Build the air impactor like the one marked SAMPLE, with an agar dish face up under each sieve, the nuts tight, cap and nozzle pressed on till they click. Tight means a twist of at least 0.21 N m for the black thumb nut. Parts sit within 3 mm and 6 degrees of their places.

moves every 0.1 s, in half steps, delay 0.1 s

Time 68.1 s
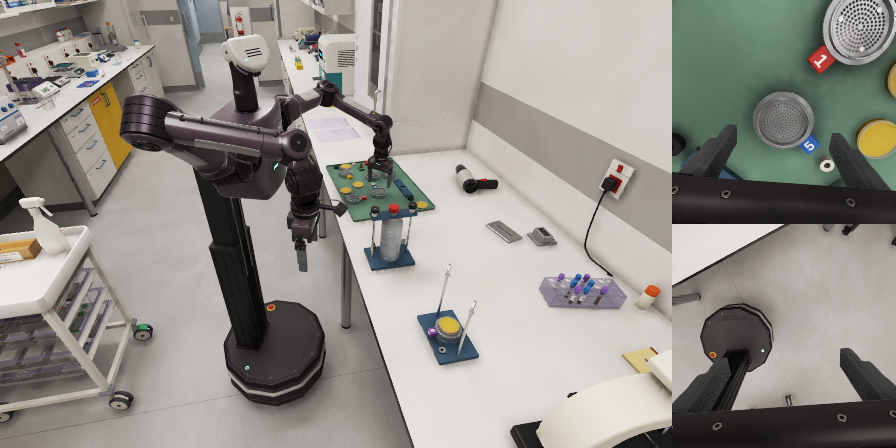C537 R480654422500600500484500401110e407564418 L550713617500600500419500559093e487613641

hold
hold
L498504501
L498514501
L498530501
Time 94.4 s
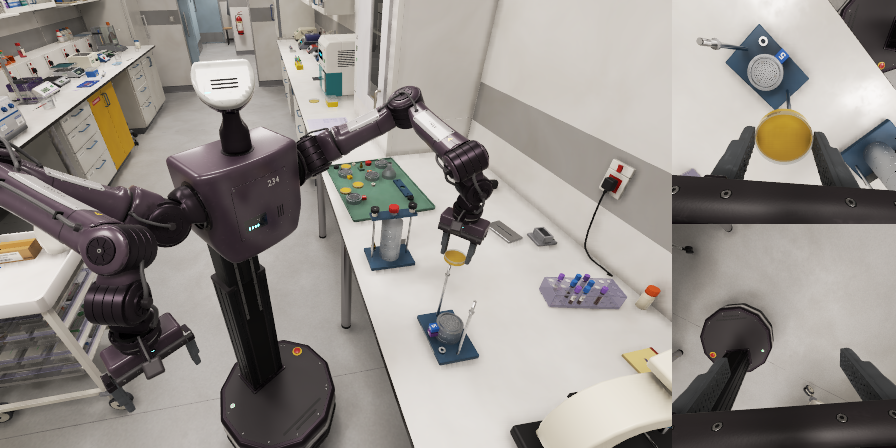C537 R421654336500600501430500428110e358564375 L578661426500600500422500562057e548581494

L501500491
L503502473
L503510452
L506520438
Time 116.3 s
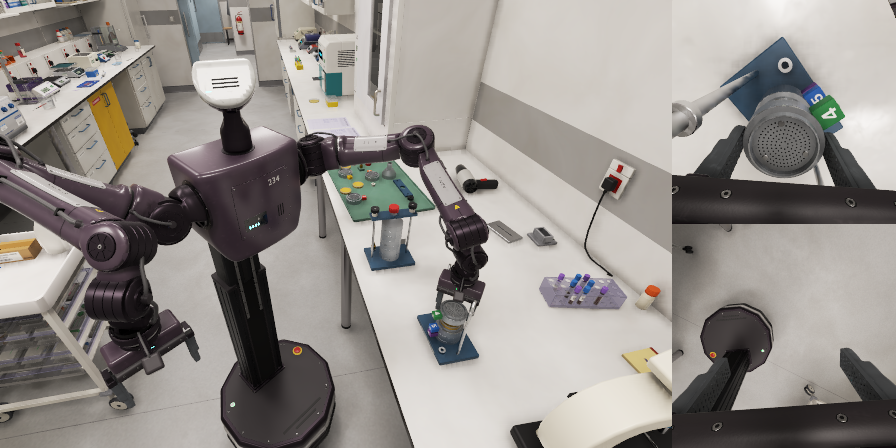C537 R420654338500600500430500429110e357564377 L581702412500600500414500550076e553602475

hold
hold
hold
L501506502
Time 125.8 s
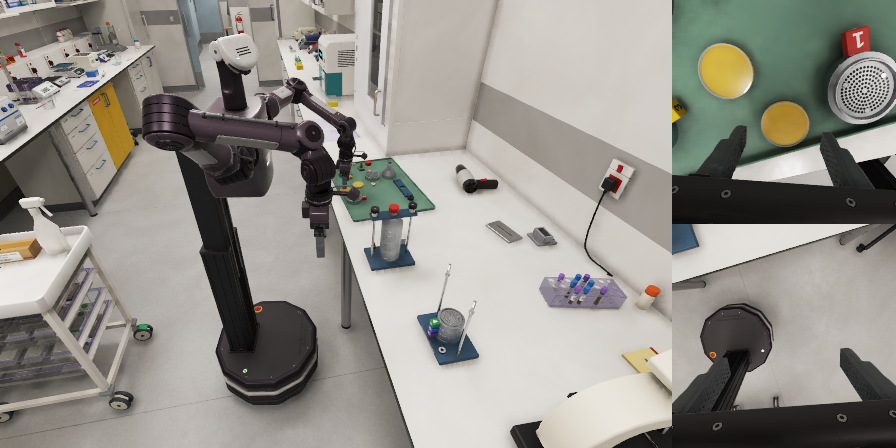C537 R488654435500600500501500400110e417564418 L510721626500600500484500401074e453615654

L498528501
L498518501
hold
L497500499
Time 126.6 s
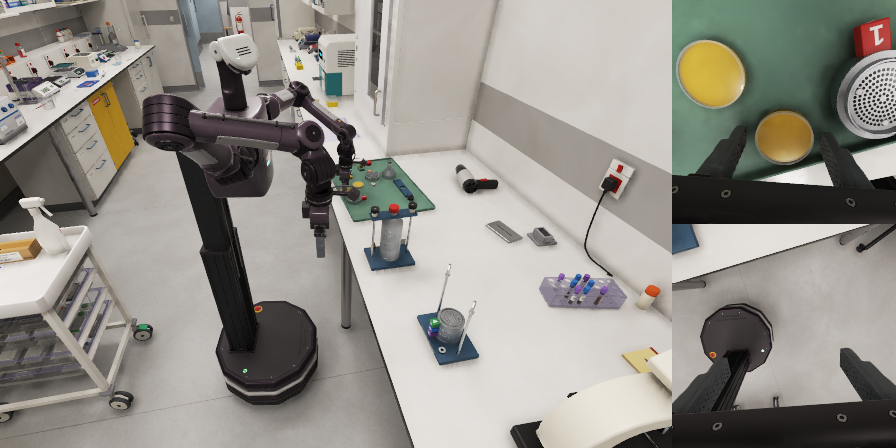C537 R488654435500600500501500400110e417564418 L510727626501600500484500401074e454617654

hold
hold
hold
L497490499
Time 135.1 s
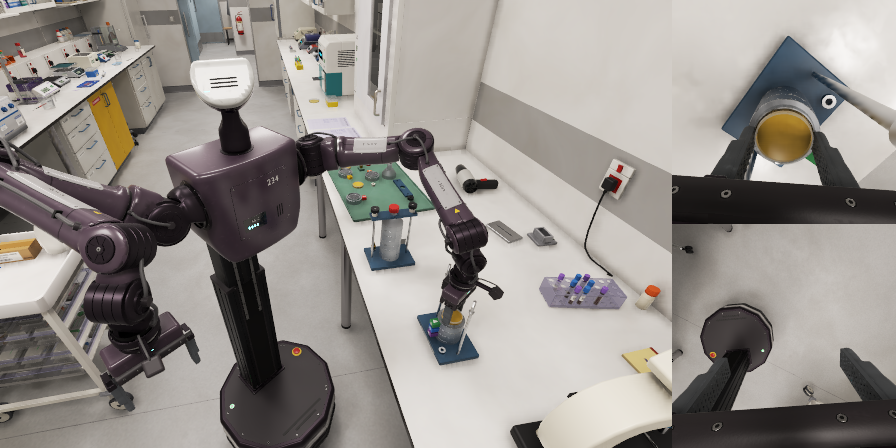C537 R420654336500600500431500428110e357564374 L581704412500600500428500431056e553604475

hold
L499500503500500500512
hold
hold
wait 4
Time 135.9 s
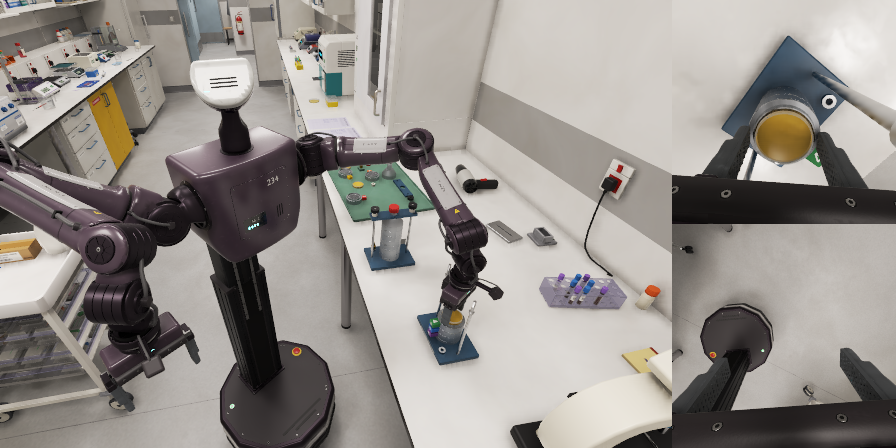C537 R421654336500600500431500428110e357564374 L581704412500600500428500431069e553604475

hold
L499492503
L499482503
L499464503
L499442503
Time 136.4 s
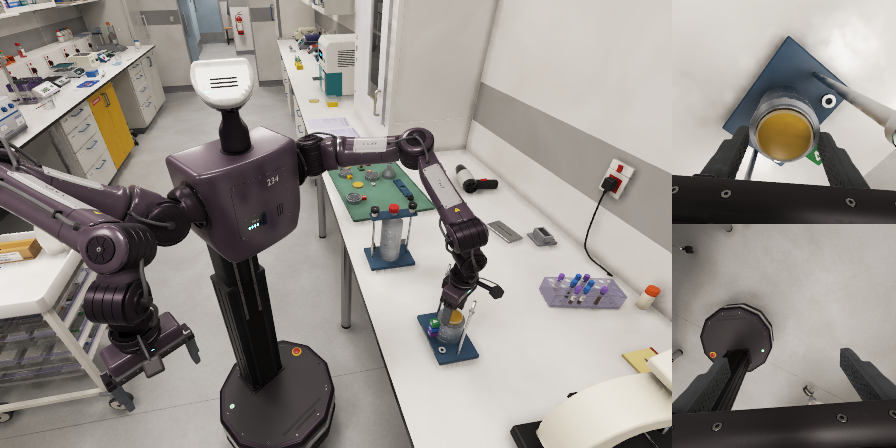C537 R421654336500600500431500428110e357564374 L581702412500600500428500431068e553602476

L499420503
L497404503e490454506
L497396503e486450503
L497396503e482446498
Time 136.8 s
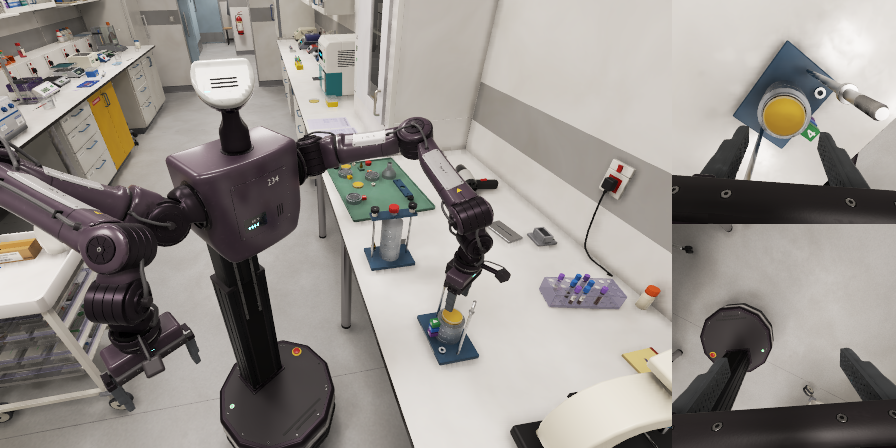C537 R421654336500600500431500428110e357564375 L581684412500600500428500431068e551593479

L496408512e482446503
L495426527e485456516
L494448545e486462535
L492468563e490474551
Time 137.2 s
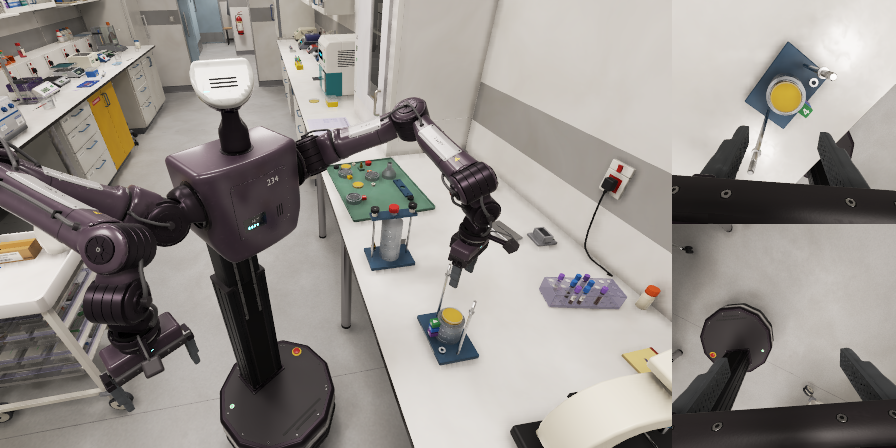C537 R420654336500600501431500428110e357564374 L580665416500600500428500431068e548582484

L491482561e496490551
L494492545
L497498525
hold
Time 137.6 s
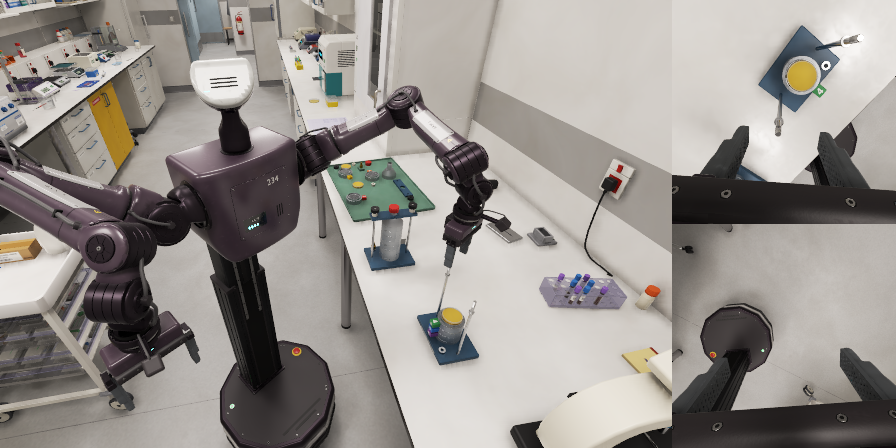C537 R421654337500600500431500428110e357564374 L579662427500600500428500431068e547581494

hold
hold
hold
hold
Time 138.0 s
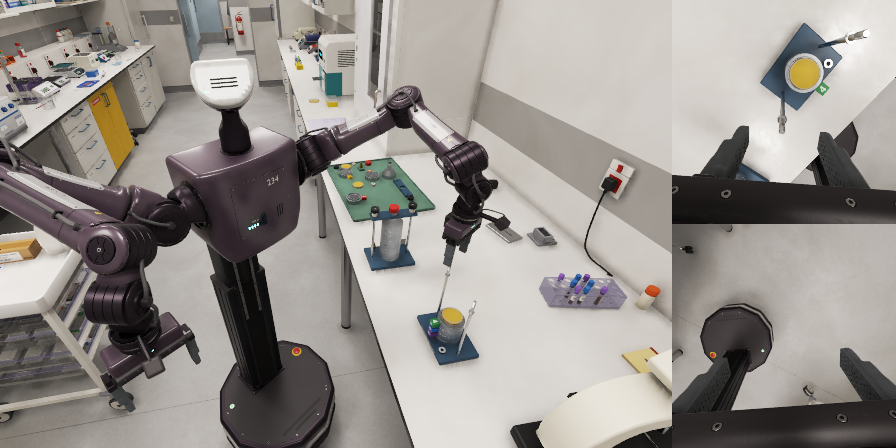C537 R421654336500600501431500428110e357564374 L579662427500600500428500431068e547581494

hold
L500498506
hold
hold
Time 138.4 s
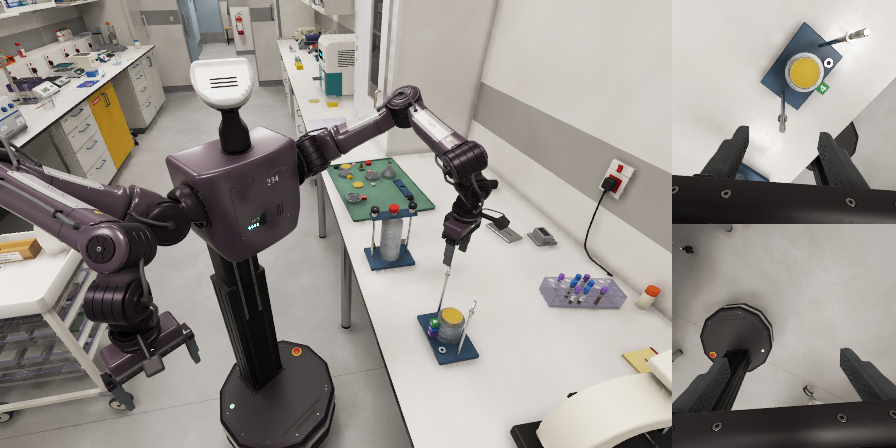C537 R421654336500600500431500428110e357564374 L579662428500600500428500431068e547581494

hold
B498502503
B494507510
L498498505 B488514521
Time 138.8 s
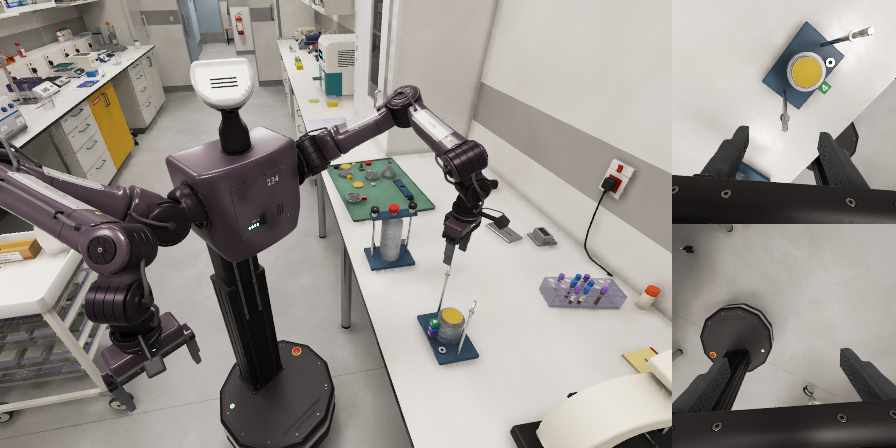C537 R422655337500600501431501427110e358564375 L579662430500600501429501430068e547581497

B482521533
B475528543
B469534552
B465539560
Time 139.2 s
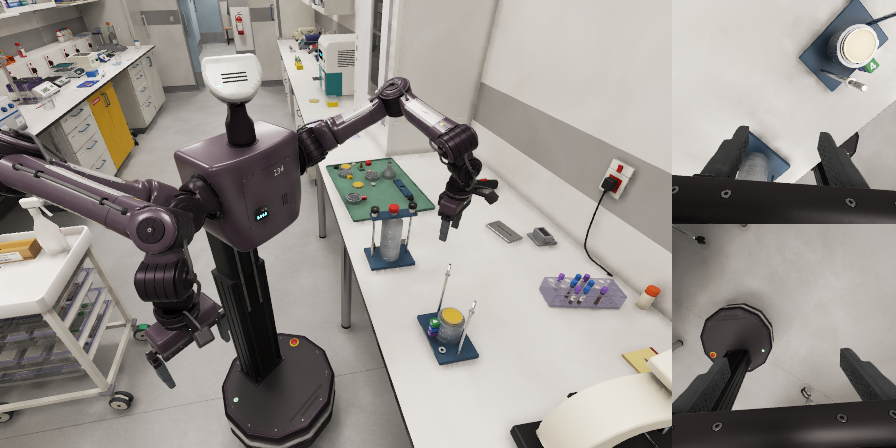C537 R438654353500600501441500419110e370564383 L582662466500600500438500421068e541581528

B461542567
B457545572
B455547575
B454548577
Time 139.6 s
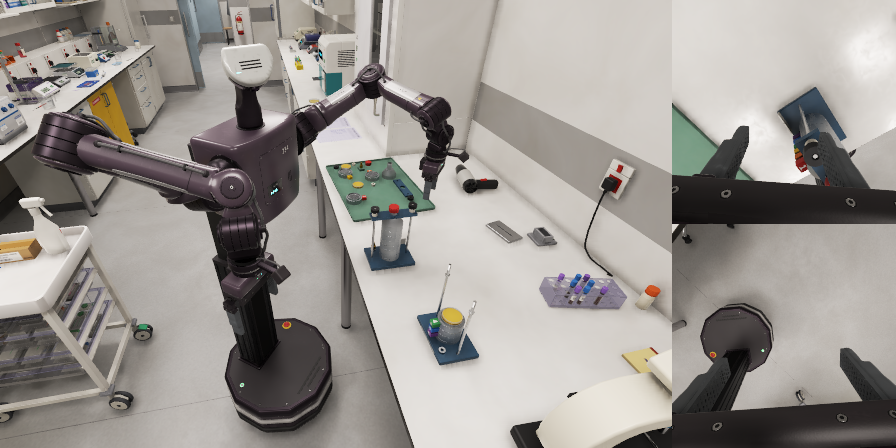C537 R460654385500600500460500408110e387564399 L577662526500600500457500410068e523581578

B454548578
B455547577
B457545572
B460542567
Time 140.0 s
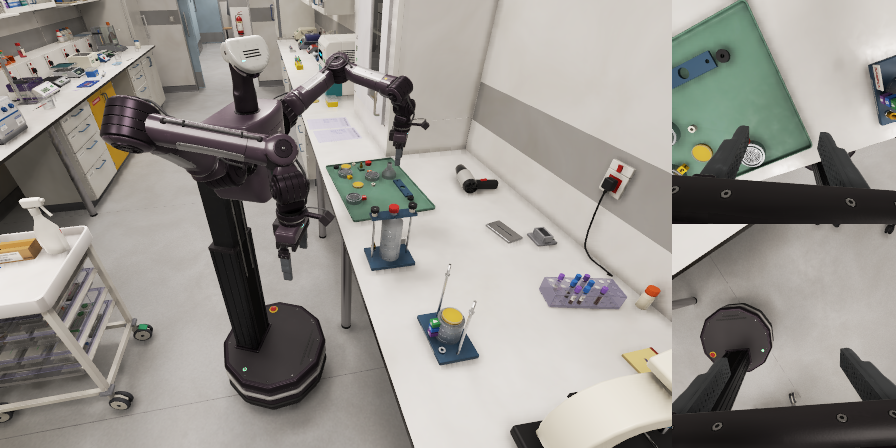C537 R474654420499600500480500402110e399564414 L559662581500600500476500403068e501581615

B464538561
B469533554
B475528544
B481523535
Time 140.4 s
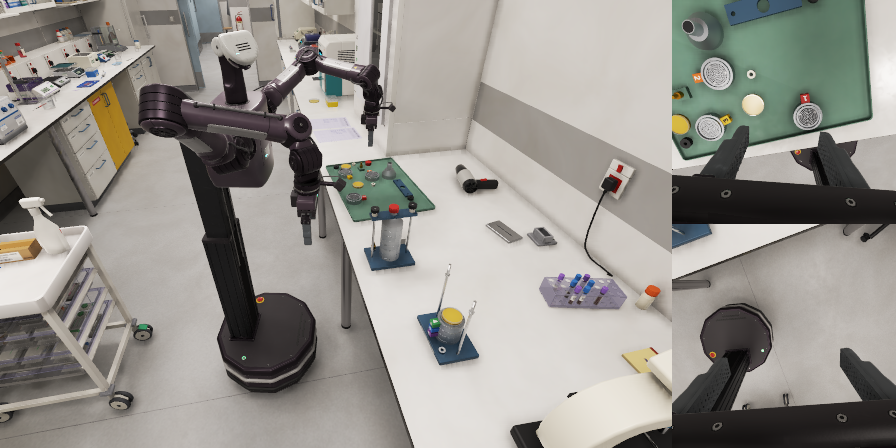C537 R480654453500600500499500400110e409564436 L532662628500600500495500400068e464581654

B487516524
B493508512
hold
hold
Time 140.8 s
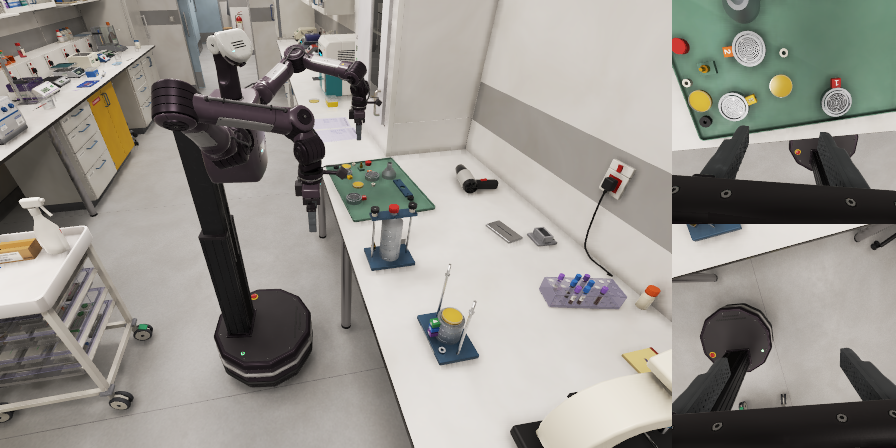C537 R481654461500600500504500400110e411564441 L525662638500600500500500400068e456581661

hold
hold
hold
hold
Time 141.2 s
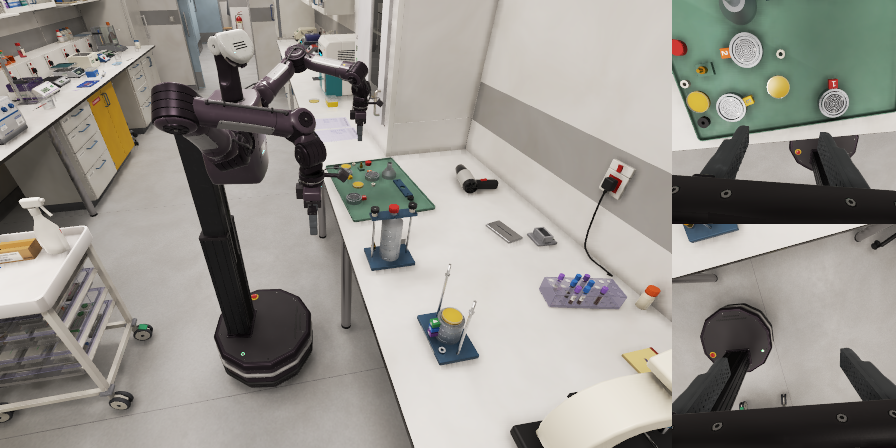C537 R482654460499600500504500400110e410564441 L526662637500600500500500400068e456581661

hold
hold
hold
hold
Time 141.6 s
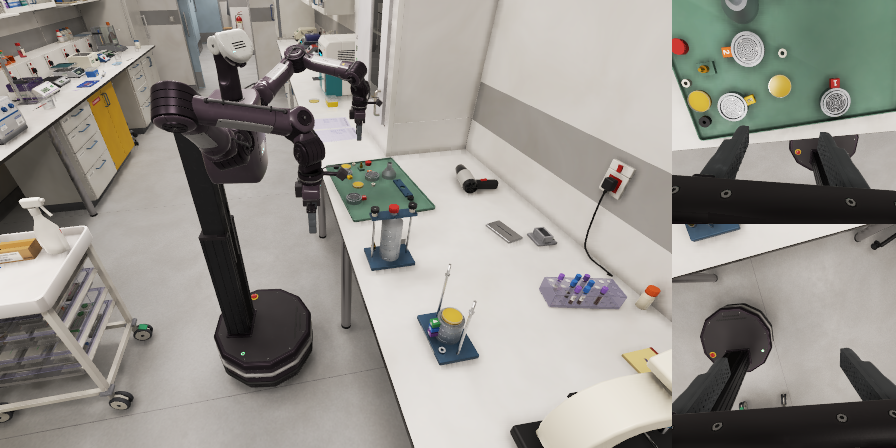C537 R482654460500600500504500400110e410564441 L526662638500600500500500400068e456581661

L493506505
L490516512
L488532524500504500500
L485548534500510500524
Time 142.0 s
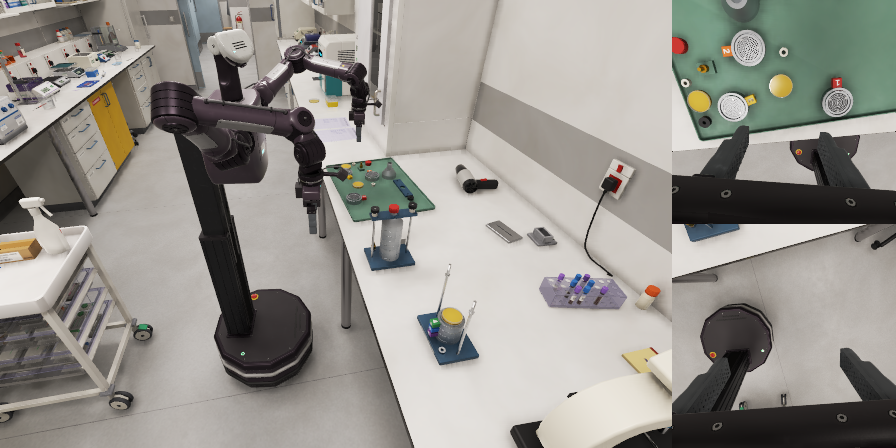C537 R481654460500600500504500400110e410564441 L524666640500600500499500400068e455583663

L480564542500516500500
L477574547500520500500
L474578550499524498500
L474578550499524498500e483544528
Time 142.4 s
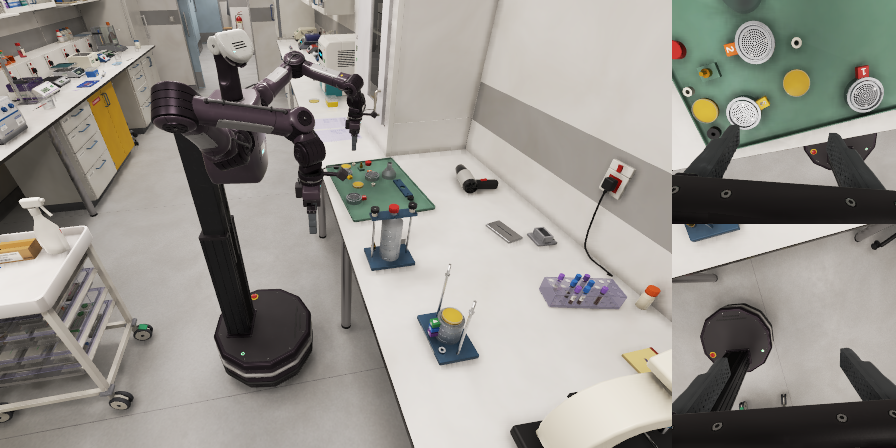C537 R482654460500600500504500400110e410564441 L520681650500600500484500401092e451591669

L474580550500524500500e487556527
L474580550500524500500e486560525
L474578550500522500500e486558520
L478574549501522497500e485550516
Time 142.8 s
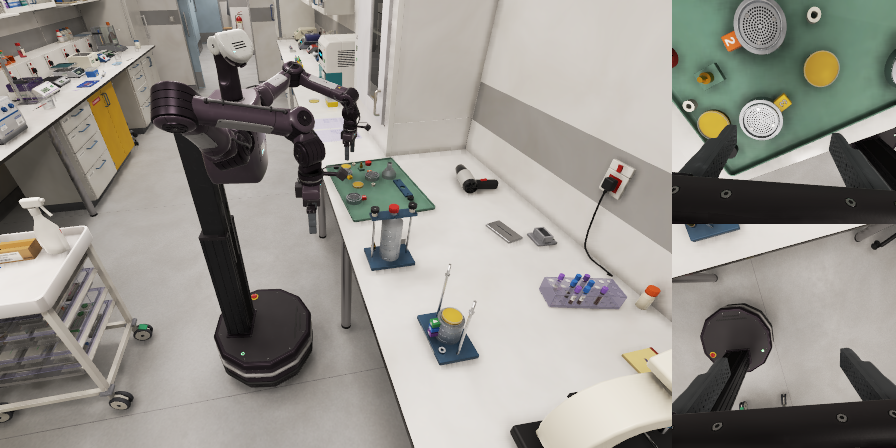C537 R482654461500600500504500400110e410564441 L515699661499600500466500406092e447603675

L480566542501518497500e489540511
L481552535500512500500e494530507
L487534522e499520503
L492520512e499514503
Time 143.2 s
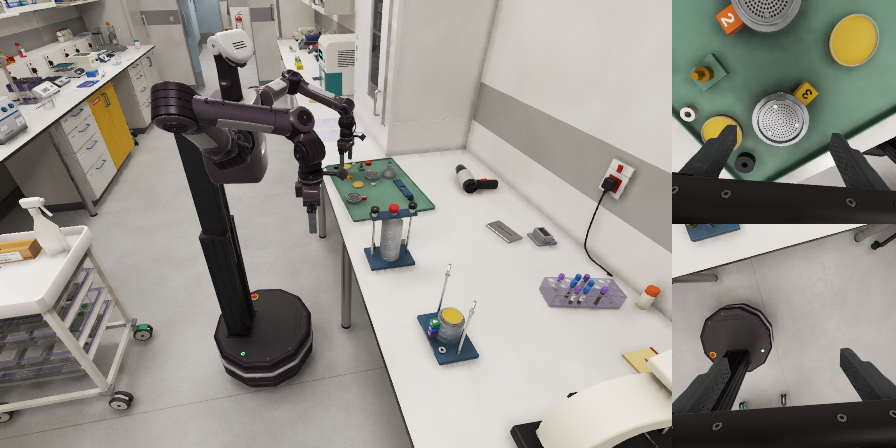C537 R482654461500600500504500400110e410564441 L511711669499600500457500410092e445609677

L495510504
hold
L497498499
hold
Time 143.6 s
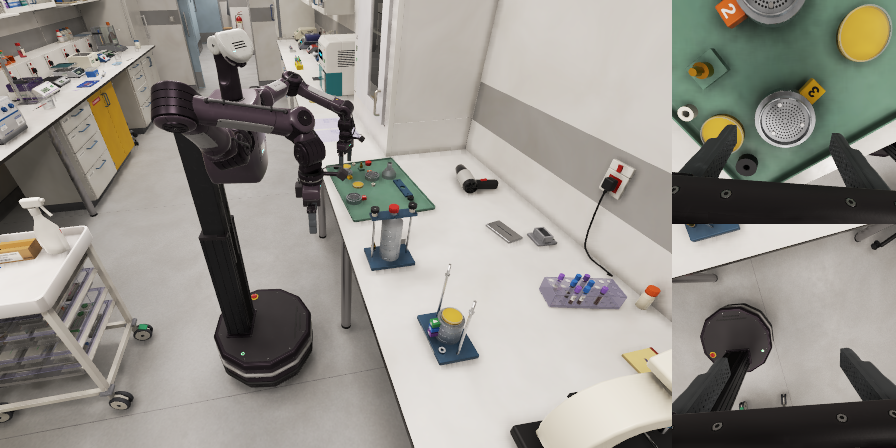C537 R482654461500600500504500400110e410564441 L511713670500600500457500410092e445611677

hold
hold
L501498497
L502498495
hold
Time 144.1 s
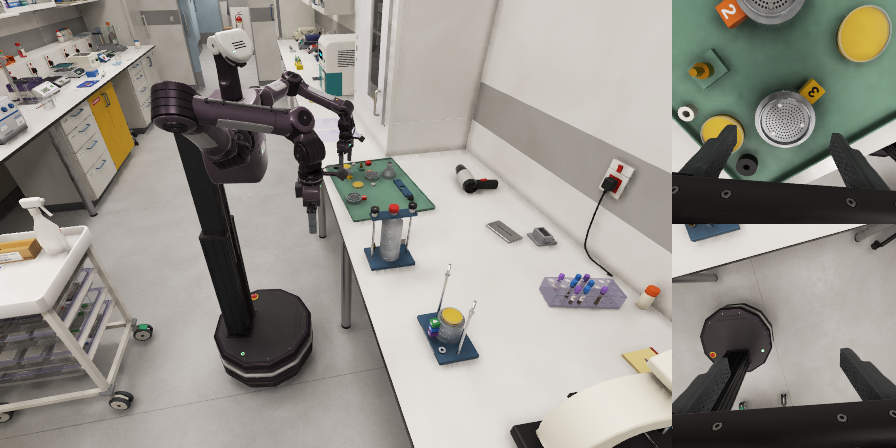C537 R481654461500600500504500400110e410564441 L511713670500600500457500410092e445611677

hold
hold
L496504500499498498500
L496512500500494500500
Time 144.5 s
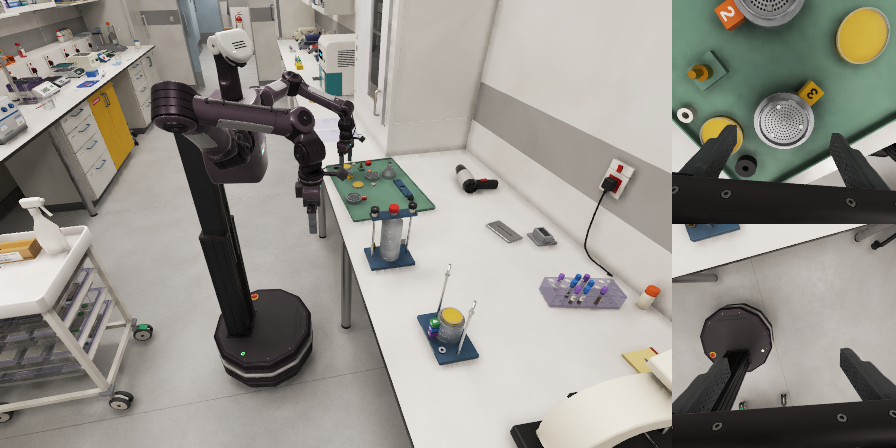C537 R482654461500600500504500400110e410564441 L511714669500600500458500409092e445611677

L496522500500486500500
L497530499500482500500
L497542499502486499500
L497548499502492499500
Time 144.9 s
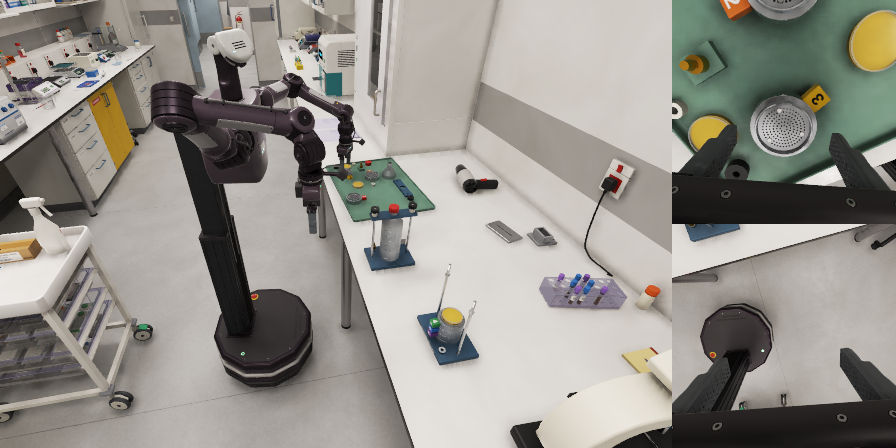C537 R482654461500600500504500400110e410564441 L511721669500600500468500405092e447614676

L497538499
L498522501499500498477
L498508501
L497502499500500500500
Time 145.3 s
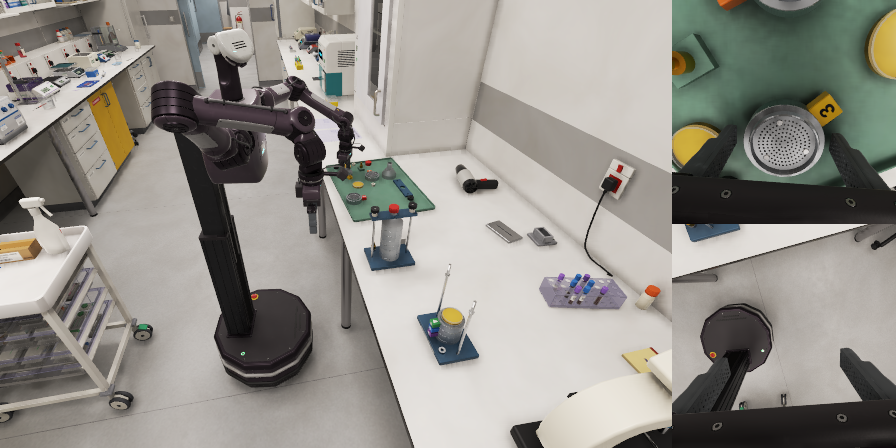C537 R482654461500600500504500400110e410564441 L511727670500600500469500405086e448616675

hold
L497498499
hold
L497496499500500500492
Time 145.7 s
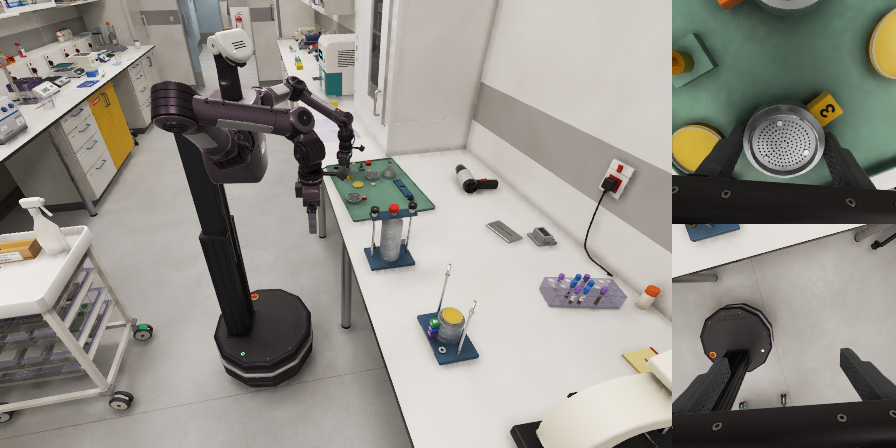C537 R482654461500600500504500400110e410564441 L511727669500600500469500405076e448616675

L497488499
L497476499
L499456498
L500436496500504500500e491474504
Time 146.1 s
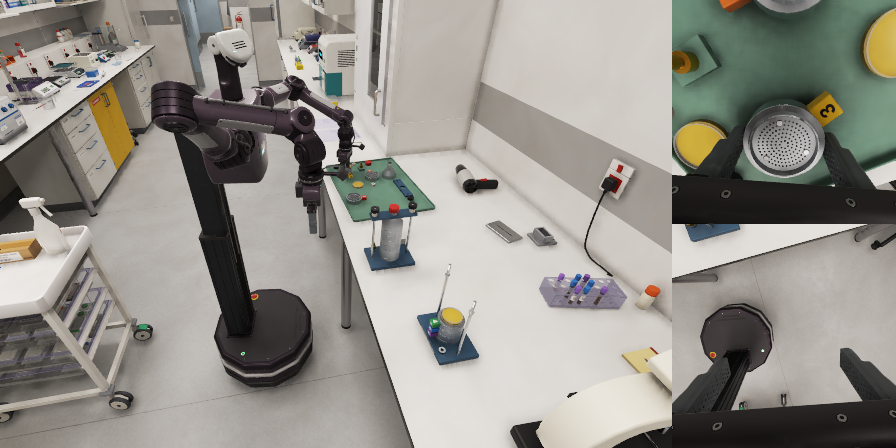C537 R482654461500600500504500400110e410564441 L511722669500600500469500405076e446615676

L506418483500518500500
L509410469500532500500
L516410458500542500500
L519412450501550502500
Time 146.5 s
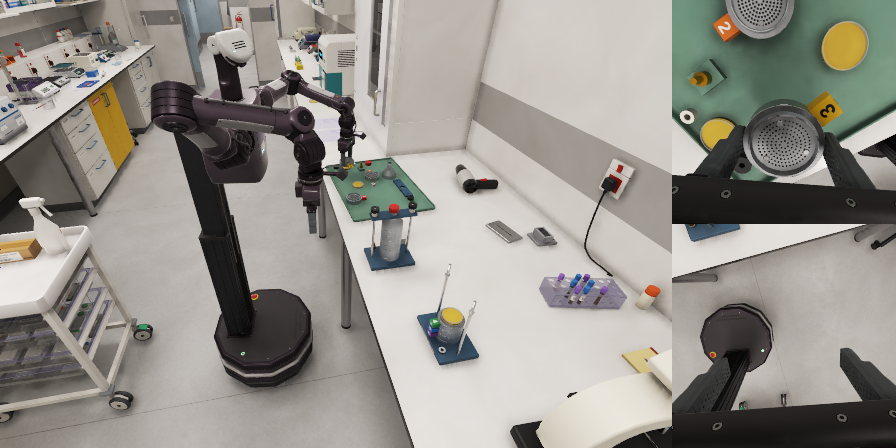C537 R481654461500600500504500400110e410564441 L513703664501600500449500414076e445608677

L522412447501552502500
L522414445500552500500e528460479
L522414445500552500500e529450474
L520414445500552500500e530440467
